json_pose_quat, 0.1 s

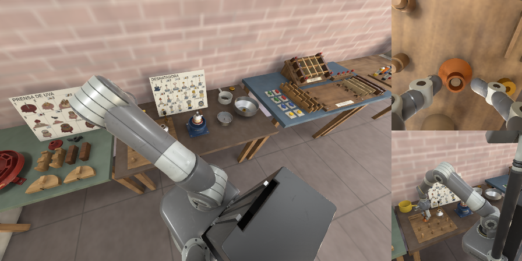R 638 34 55, 3 -1 -100, 98 -20 3, 38, tips 0 -32 176, 30 122 159, 0 30 178, -30 125 157. Base. Camera -4 109 792, 45 -39 -80, -65 -76 0
{"arm": {"position": [0.638, 0.034, 0.055], "rotation": [0.013, 0.776, 0.631, 0.009], "gripper": 0.038, "thumb": [0.000, -0.032, 0.176], "index": [0.030, 0.122, 0.159], "middle": [0.000, 0.030, 0.178], "ring": [-0.030, 0.125, 0.157]}, "base": [0.000, 0.000, 0.000]}

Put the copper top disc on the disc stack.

{"arm": {"position": [0.638, 0.034, 0.050], "rotation": [0.016, 0.776, 0.631, 0.011], "gripper": 0.039, "index": [0.030, 0.126, 0.155], "ring": [-0.030, 0.124, 0.157]}}
